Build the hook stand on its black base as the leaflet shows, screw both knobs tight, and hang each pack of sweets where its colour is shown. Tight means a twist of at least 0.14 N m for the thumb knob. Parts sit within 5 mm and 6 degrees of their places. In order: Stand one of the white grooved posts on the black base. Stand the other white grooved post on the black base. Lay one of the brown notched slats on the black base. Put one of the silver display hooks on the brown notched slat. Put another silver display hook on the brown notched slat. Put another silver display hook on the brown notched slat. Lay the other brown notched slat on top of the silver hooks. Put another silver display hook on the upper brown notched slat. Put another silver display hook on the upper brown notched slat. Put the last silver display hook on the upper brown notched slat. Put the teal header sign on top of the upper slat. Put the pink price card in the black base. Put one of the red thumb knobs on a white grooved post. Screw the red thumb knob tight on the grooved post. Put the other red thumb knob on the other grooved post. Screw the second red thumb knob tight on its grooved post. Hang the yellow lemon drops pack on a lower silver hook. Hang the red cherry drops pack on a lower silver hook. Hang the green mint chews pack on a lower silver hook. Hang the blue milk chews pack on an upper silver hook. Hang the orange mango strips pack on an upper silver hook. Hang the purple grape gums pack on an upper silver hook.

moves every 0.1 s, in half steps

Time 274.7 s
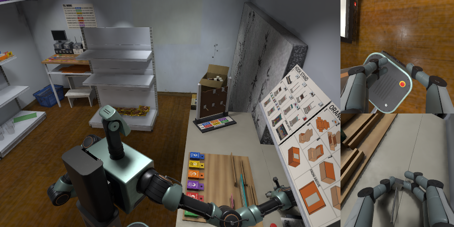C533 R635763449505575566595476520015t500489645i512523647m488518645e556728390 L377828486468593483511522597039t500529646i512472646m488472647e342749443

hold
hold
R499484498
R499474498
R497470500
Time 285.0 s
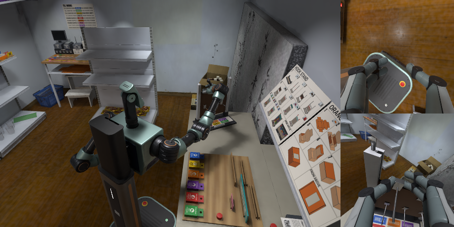C533 R562693628467541585580465548014t500490645i512523647m488518645e541714527 L387828543468593482510522597039t500529646i512472646m488472647e352749500

R500502497
R500502497
R499502496
hold
R499498498
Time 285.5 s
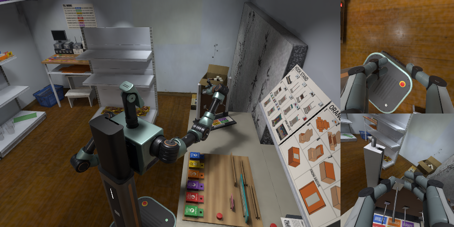C533 R562694628467541585580465548014t500490645i512523647m488518645e541715527 L387828543468593482510522597039t500529646i512472646m488472647e352749500

hold
Rt500508497m500488496
Rt500503499m500495499
Rt500499500m500501500
Rt500498500i500502500m500502500
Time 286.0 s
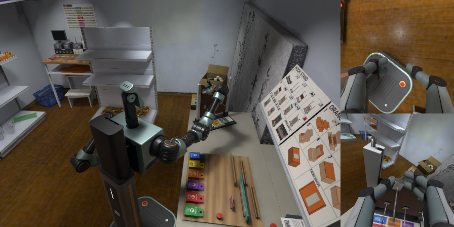C533 R562694628467541585580465548016t500489646i512523647m488519646e541714527 L387828543468593482510522597039t500529646i512472646m488472647e352749500

Rt500497500i500504500m500502500
Rt500496500i500505500m500503500
Rt500487500i500505500m500507500
R499492498t500485500i500502500
R500484497t500484500i500498500m500503501
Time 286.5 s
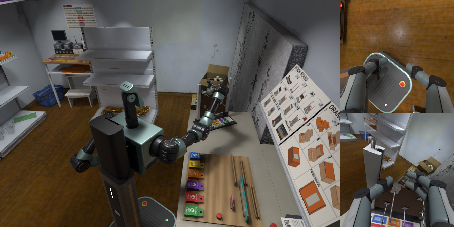C533 R562693628467541585580465548031t500480645i512529647m488526646e541714527 L387828543468593482510522597039t500529646i512472646m488472647e352749500

R499478496t500488500i500495500m500498501
R499472496t500497500
R499476498t500503500
R499486498t500505501
R499494498
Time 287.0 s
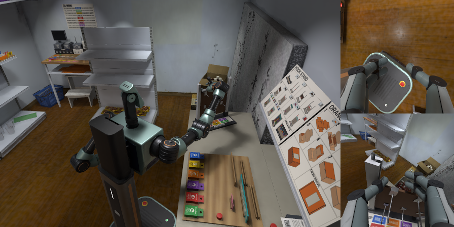C533 R562688628467541585580465548034t500473645i512524647m488524647e542710527 L387828543468593482510522597039t500529646i512472646m488472647e352749500

Rt500502500
hold
hold
R509500489498502501500t500502500i500499500m500499500
R524504479496506501500t500504499i500497499m500496499
R543512467493510504500t500503500i500497500m500496500
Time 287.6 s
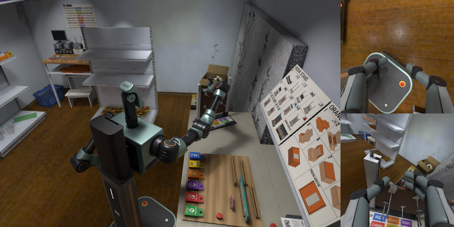C533 R564688626468542585581466547030t500476645i512523646m488523647e543710526 L386828544468593482510522597039t500529646i512472646m488472647e352749500

R553518458490512506500t500503499i500497499m500497499
R563530447484516509500t500508497i500493498m500493498
R566542439481518511500t500502500i500499500m500498500
R558556438478516511500t500505499i500496499m500495499
R547568442476514512500t500498502i500501501m500501501
